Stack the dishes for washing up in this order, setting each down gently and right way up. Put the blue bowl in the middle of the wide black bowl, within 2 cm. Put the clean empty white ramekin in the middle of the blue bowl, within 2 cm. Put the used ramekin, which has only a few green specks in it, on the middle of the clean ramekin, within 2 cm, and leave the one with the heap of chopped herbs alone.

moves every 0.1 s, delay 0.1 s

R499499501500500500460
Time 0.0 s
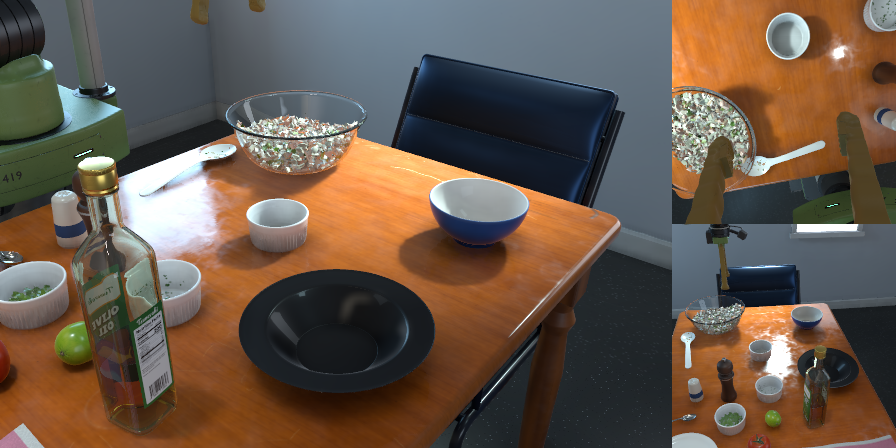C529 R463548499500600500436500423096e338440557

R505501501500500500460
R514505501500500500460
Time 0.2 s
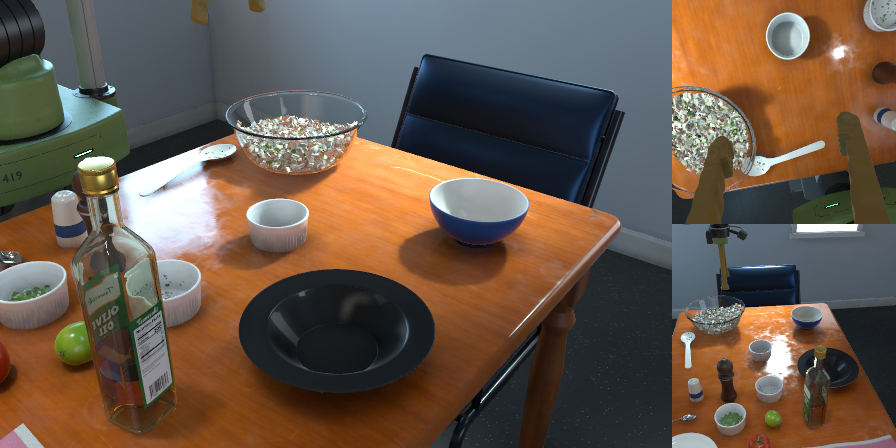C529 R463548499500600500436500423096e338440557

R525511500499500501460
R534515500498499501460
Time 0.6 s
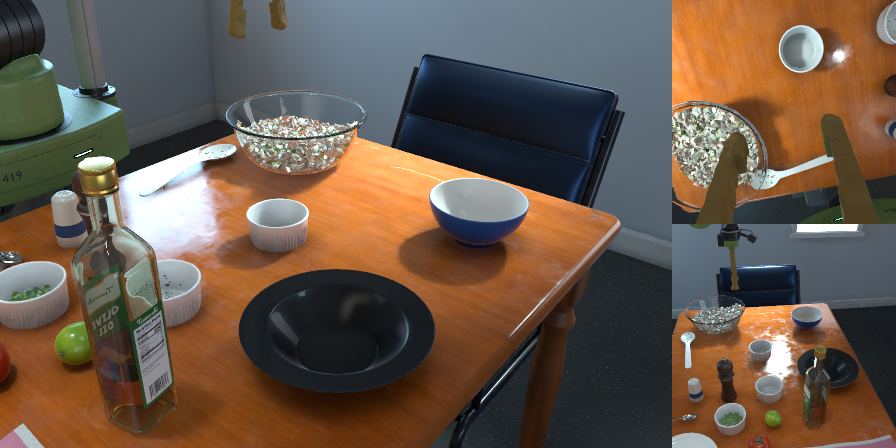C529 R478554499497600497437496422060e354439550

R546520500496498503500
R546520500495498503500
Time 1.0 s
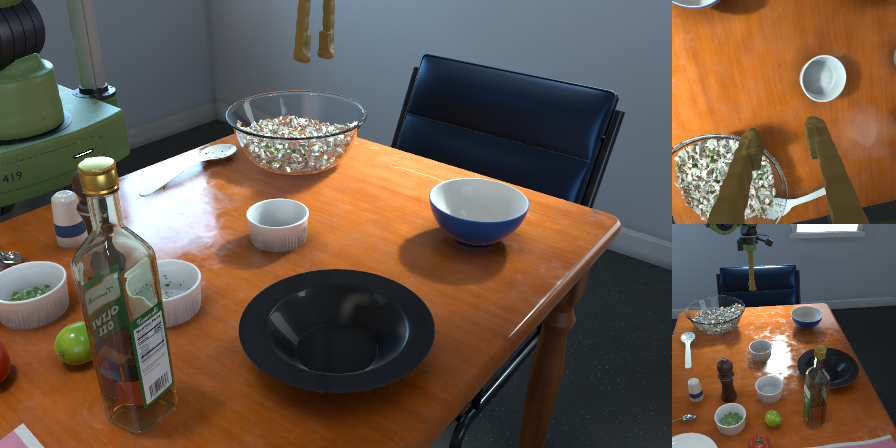C529 R496563498493599491440488421040e372442546

R545521499495498503500
R545521499494497503500
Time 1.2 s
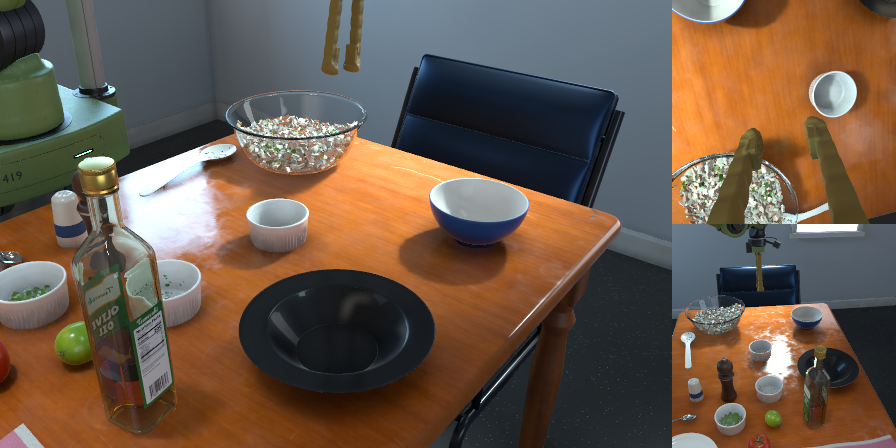C529 R506568498490599487441483421040e384445543

R545521499494497503500
R545521499495498503500
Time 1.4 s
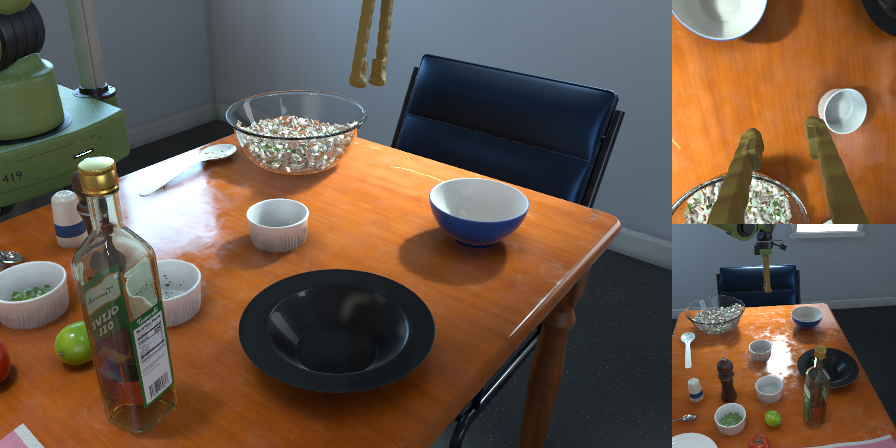C529 R516573498487598482444478420040e395449542

R546522499495498503500
R545521499494497503500
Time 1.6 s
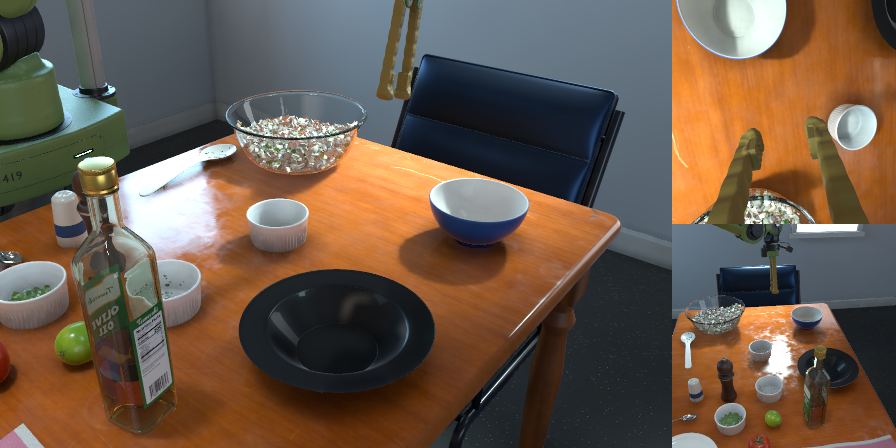C529 R527578497485596478445474421040e406455541

R544522500495497502500
R545523499495498502500
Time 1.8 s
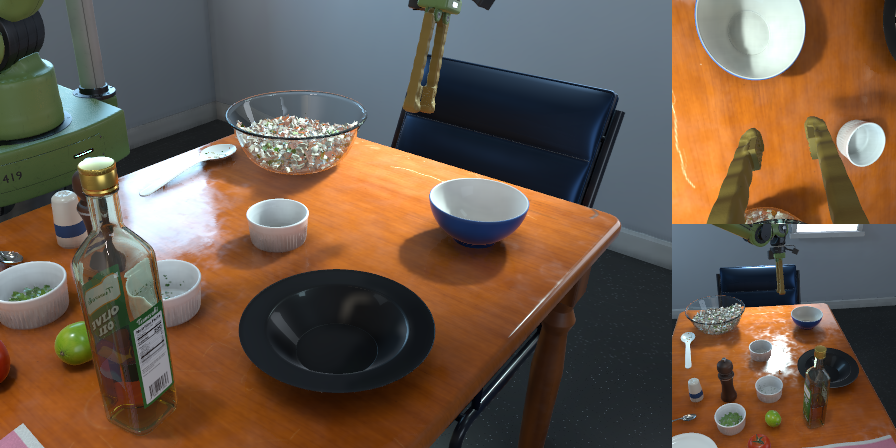C529 R537583497483595474448469421040e417461540

R545523498495498502500
R544524500496498502500
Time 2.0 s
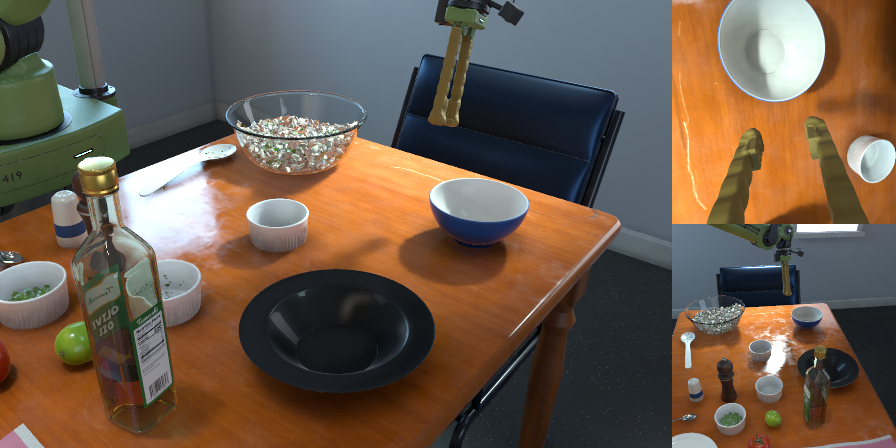C529 R547588497481594470450465421040e427469540

R540524500497498502500
R536524499497498501500
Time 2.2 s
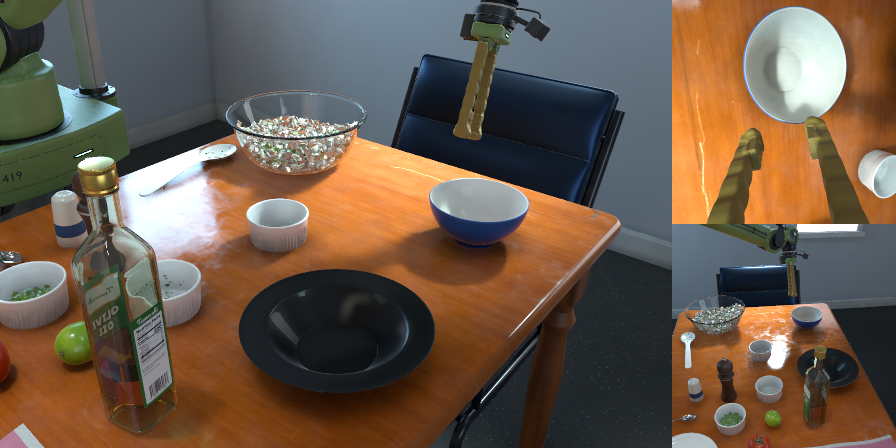C529 R556593497479592468451462421040e436478540

R528520500498499500500
R517515500
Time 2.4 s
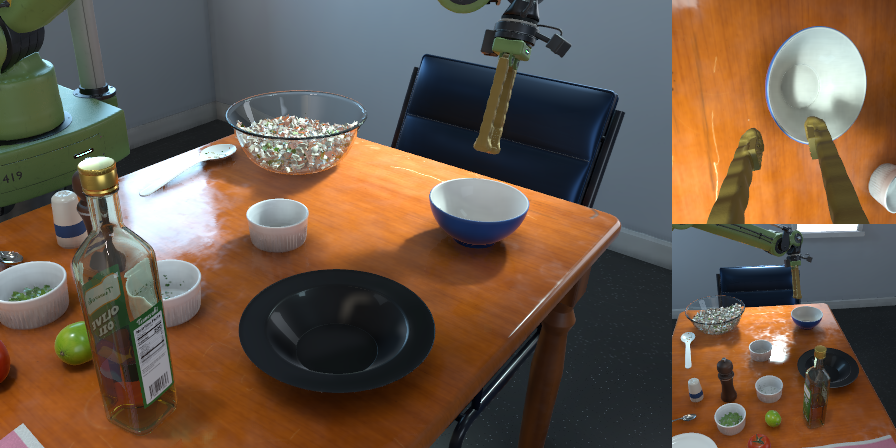C529 R564599496479591466453460422040e444486540

R508510500
hold
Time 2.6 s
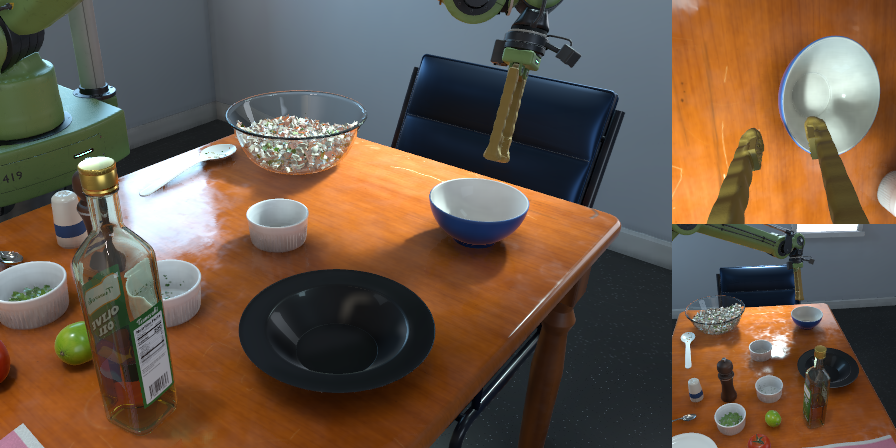C529 R567602496479591466453459422040e448492540

hold
hold
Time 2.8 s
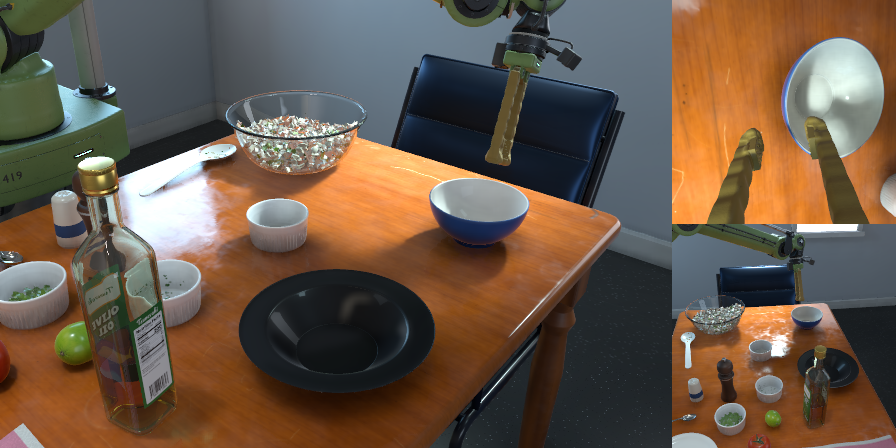C529 R567603496479591465453460422040e449492540

hold
hold
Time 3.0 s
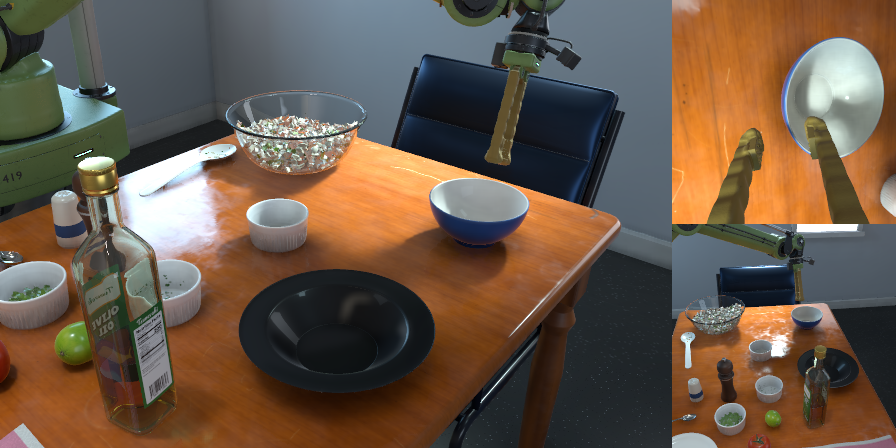C529 R567603496479592466453460422040e448492540

hold
R499497501
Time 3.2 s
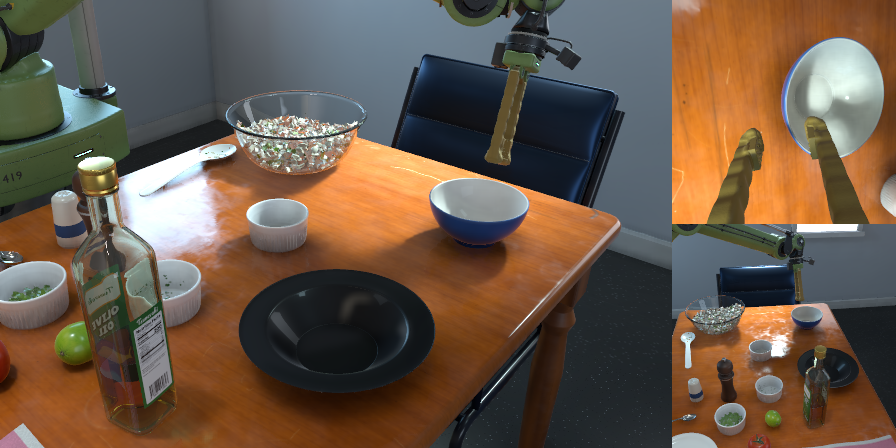C529 R567603496479592466453460422040e448492540

hold
hold
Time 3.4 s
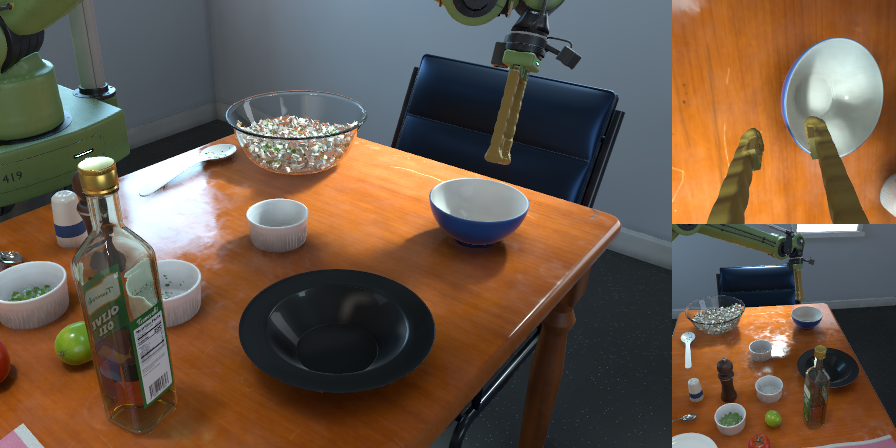C529 R567602496479592466453460422040e448492540

hold
R499506497
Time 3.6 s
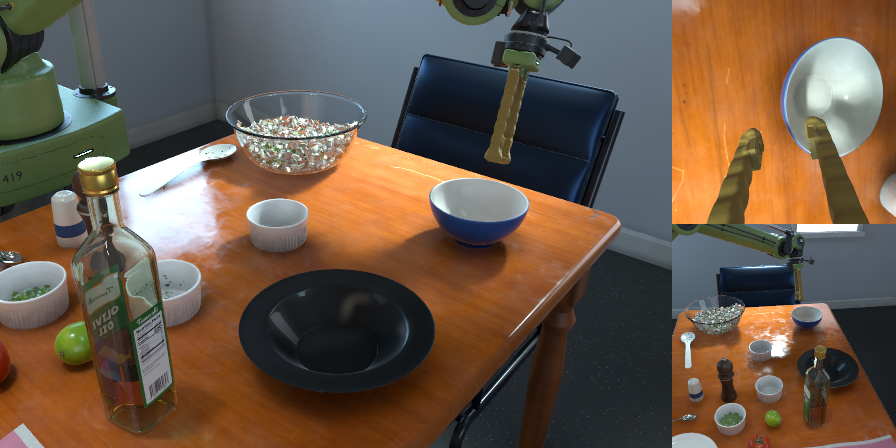C529 R567602496479592466453460422040e448492540

R498513492
R497518490
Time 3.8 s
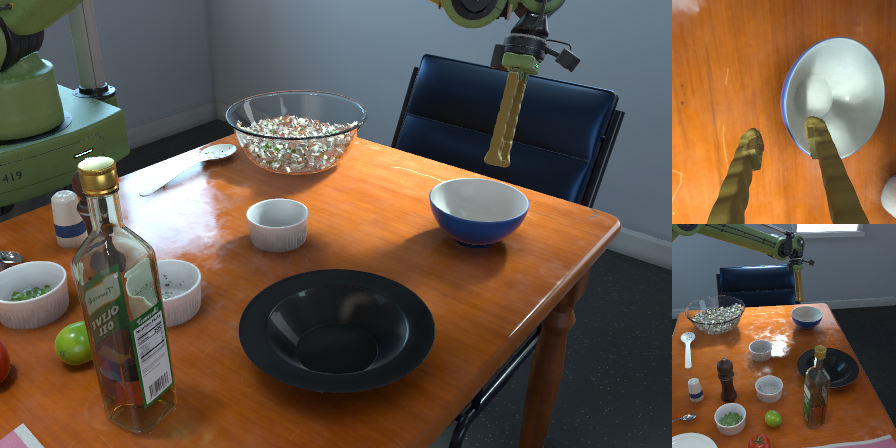C529 R567604495479592465453460422040e448492540

R496518492499500500460
R496516494
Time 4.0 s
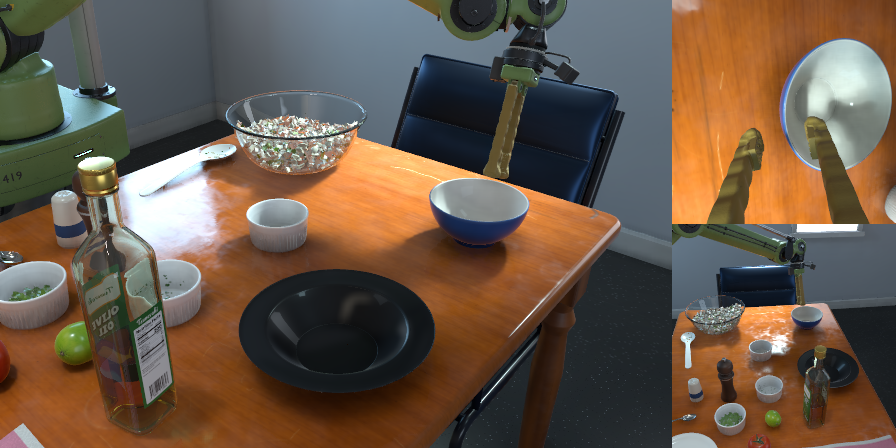C529 R566609493479591465453460422040e449494538

R497511496
R498505498
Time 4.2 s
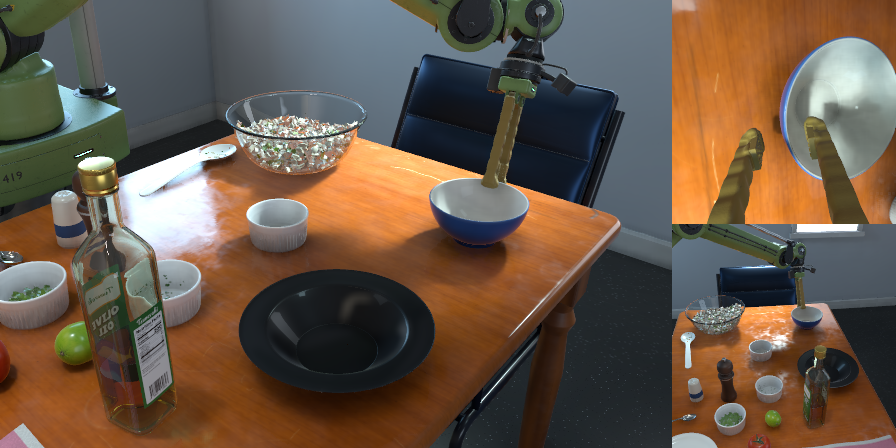C529 R566612492479591465453459422036e450495538

hold
hold
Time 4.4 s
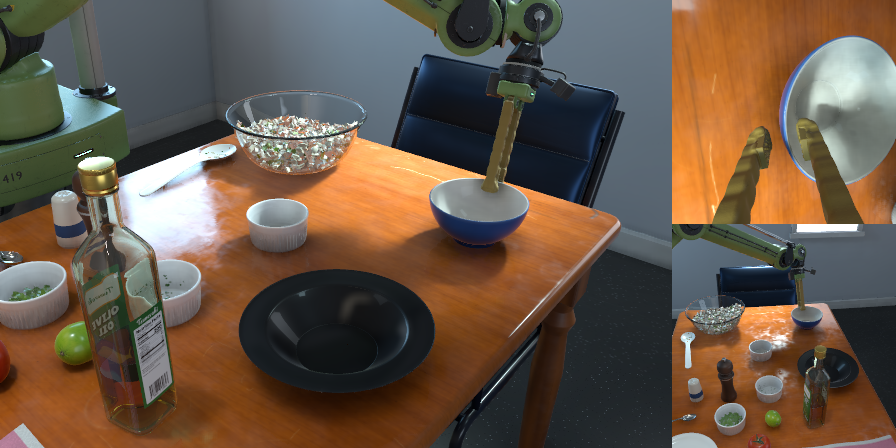C529 R565613491479591465453459422020e450496538

hold
hold
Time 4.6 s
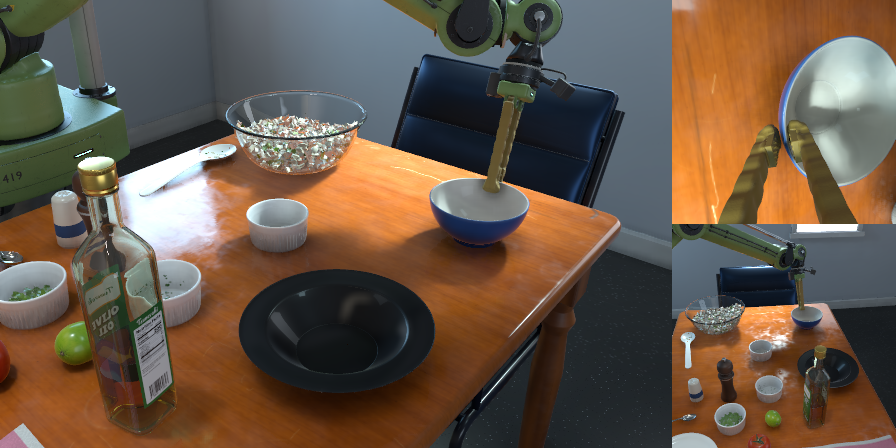C529 R565613491479591465453459422004e450496537

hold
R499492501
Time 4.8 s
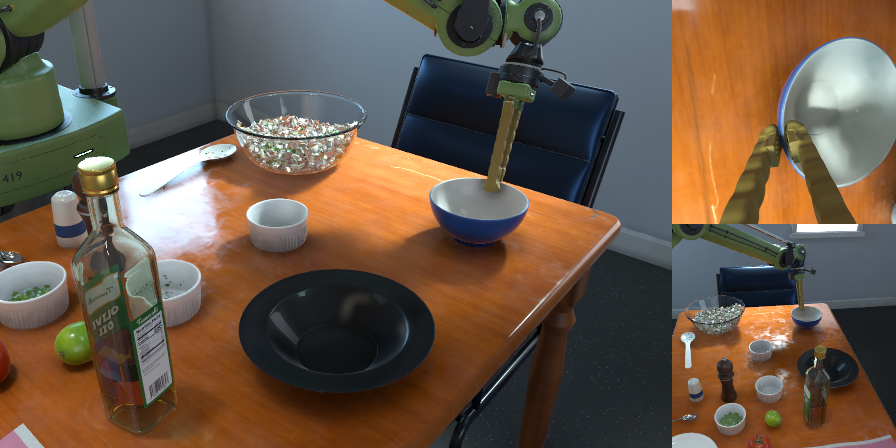C529 R565613491479591465453459422003e450496537

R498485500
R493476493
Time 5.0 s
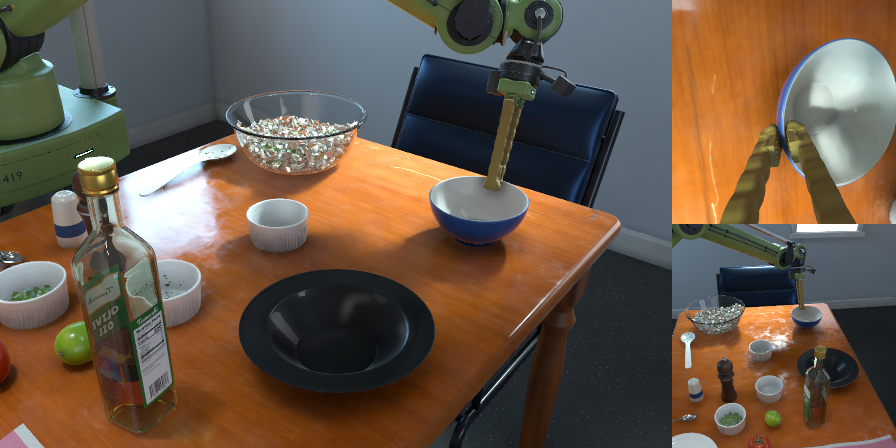C529 R565610491479591465453459422003e449494537

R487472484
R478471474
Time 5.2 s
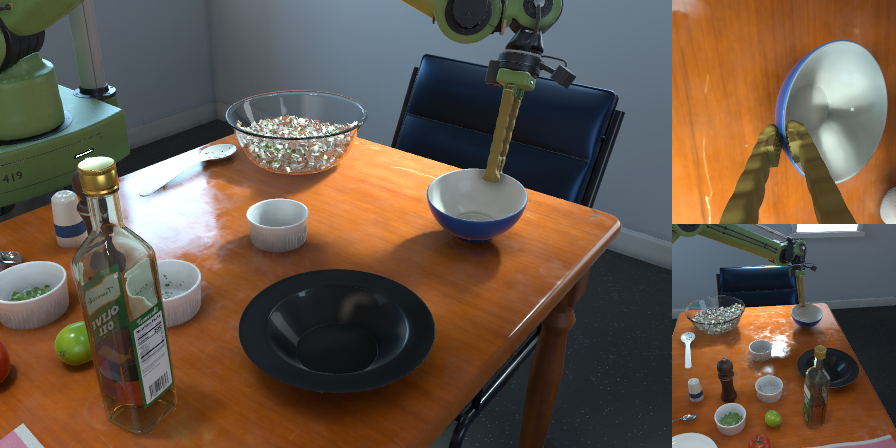C529 R563606489479591465453459422006e448492537

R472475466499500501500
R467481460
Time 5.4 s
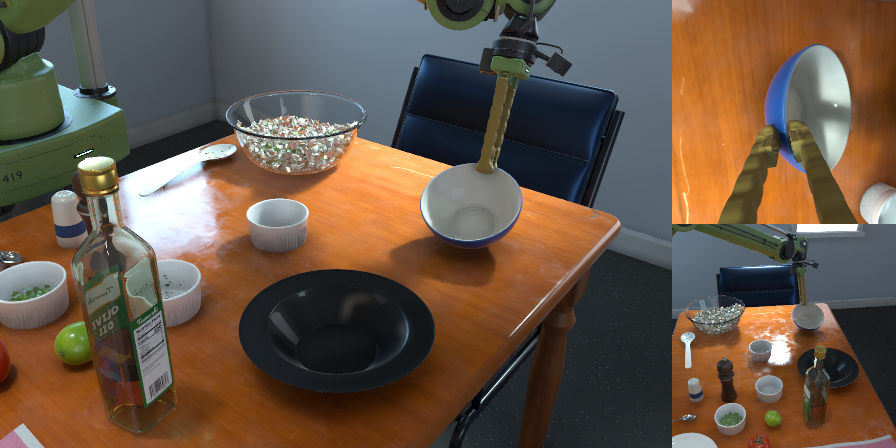C529 R558600483479591465453459422008e444487535

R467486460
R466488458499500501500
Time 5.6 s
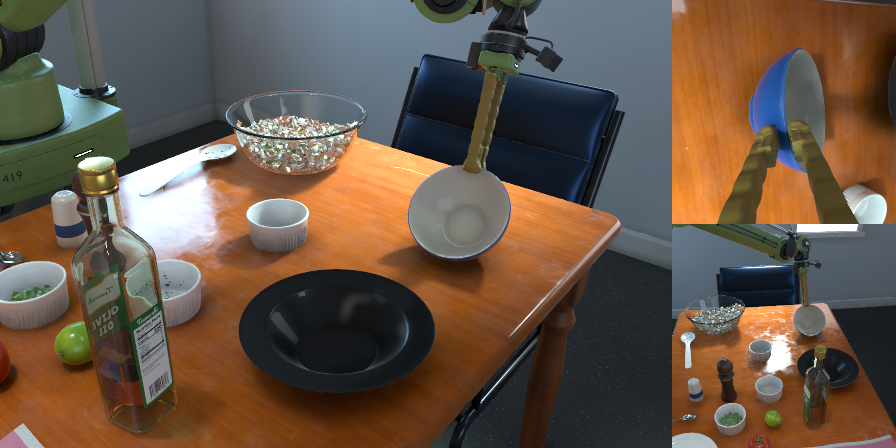C529 R551597474479591465453459422010e439482532

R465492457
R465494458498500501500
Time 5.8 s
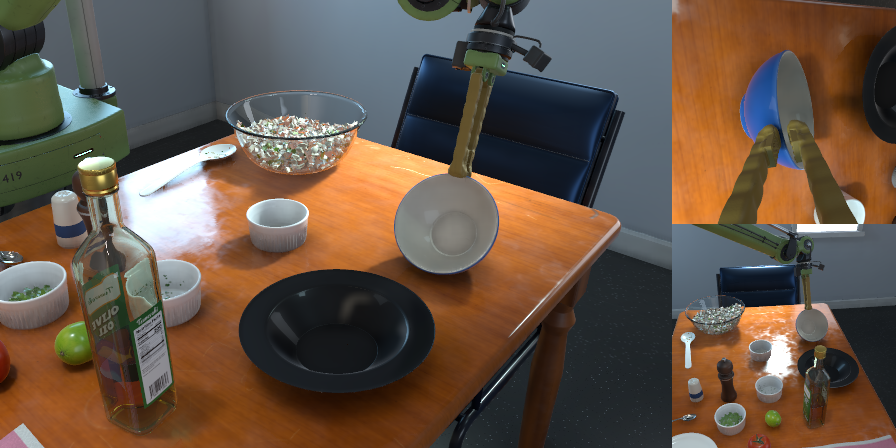C529 R544595464479591464453458422008e434478529

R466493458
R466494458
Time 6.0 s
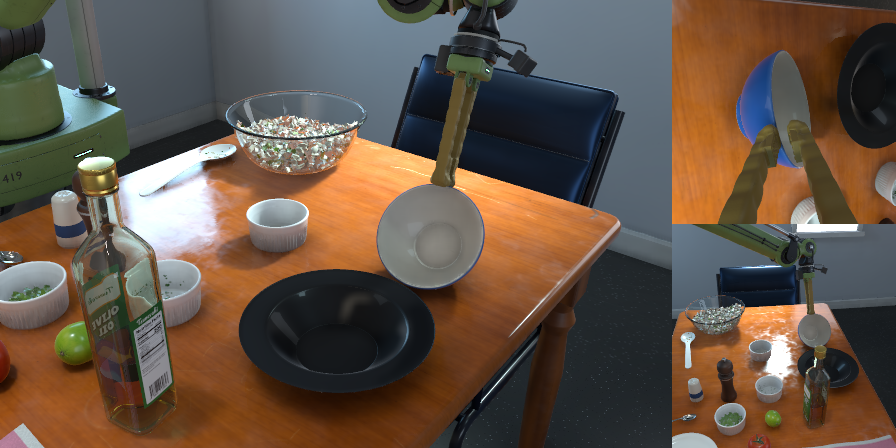C529 R537594455478591463453458422007e430475525

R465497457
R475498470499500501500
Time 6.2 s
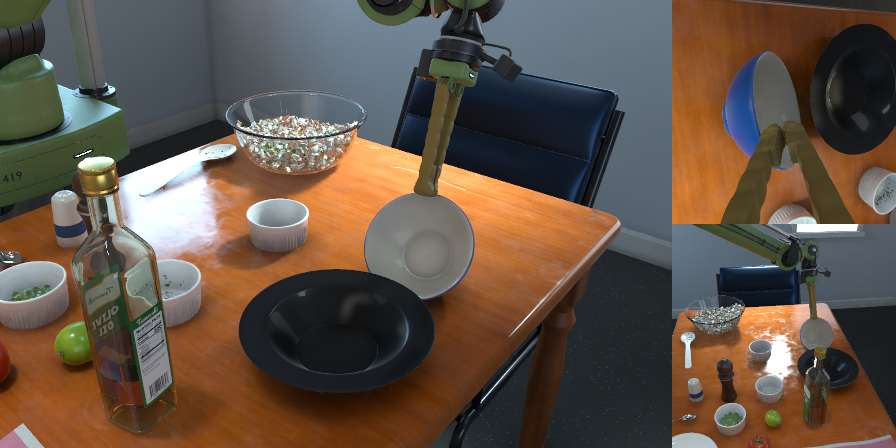C529 R529593446478590463453457423000e426472522

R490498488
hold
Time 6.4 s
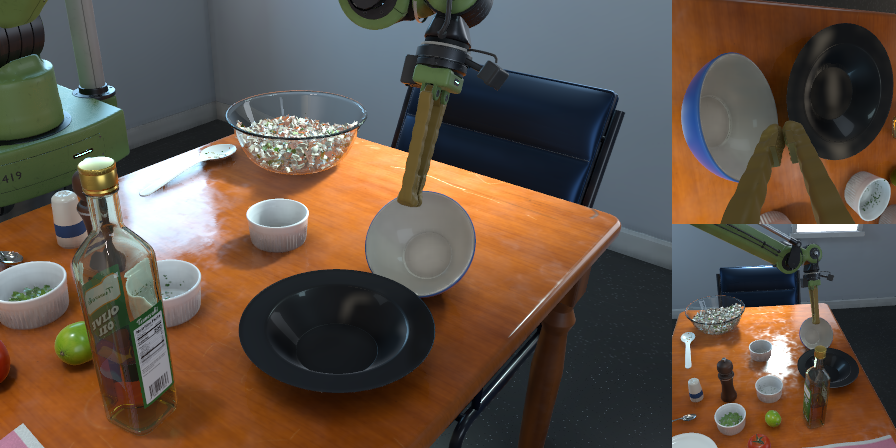C529 R525593440478590463453457423000e423471519

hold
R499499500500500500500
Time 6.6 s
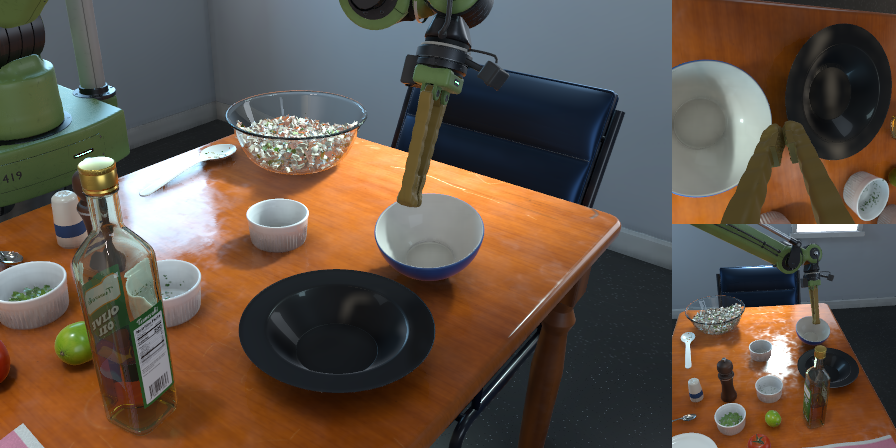C529 R525593440478590463454457423000e423471519

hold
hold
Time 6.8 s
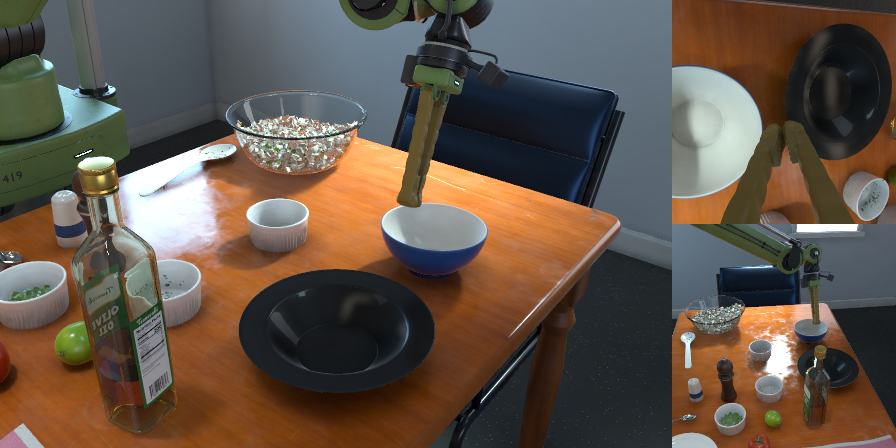C529 R525593440478590463454457423000e423471519

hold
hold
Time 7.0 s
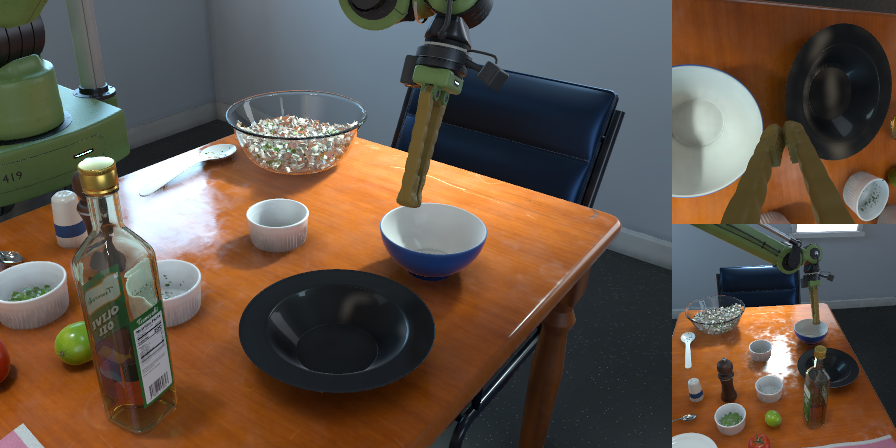C529 R525593440478590463454457423000e423471519

hold
R505499510500500500540
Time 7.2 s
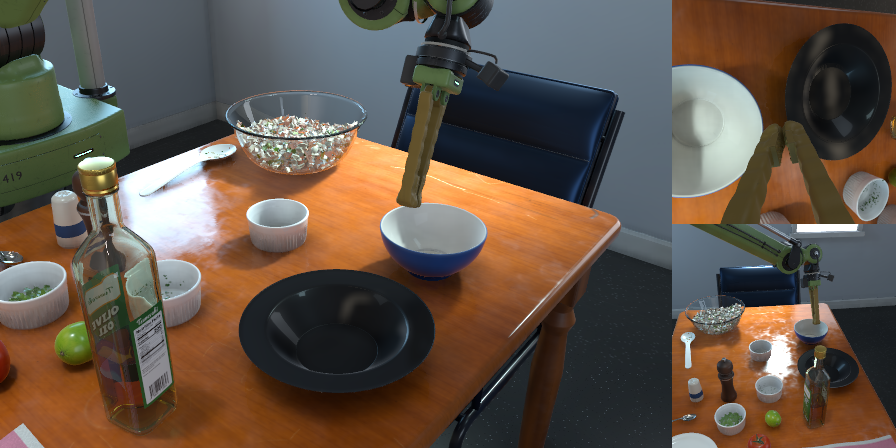C529 R525593440478590463454457423000e423471519

R512500520
R520501531500500499500
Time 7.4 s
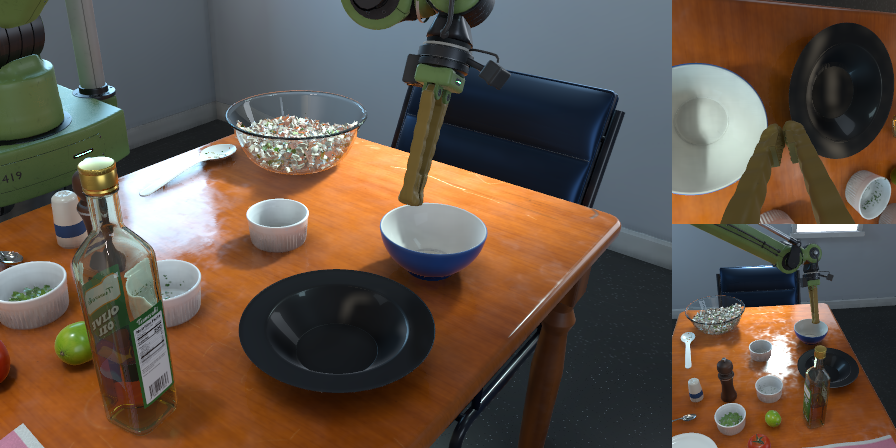C529 R526593443477590463454457423002e424471520

R525502538501500499500
R529503543
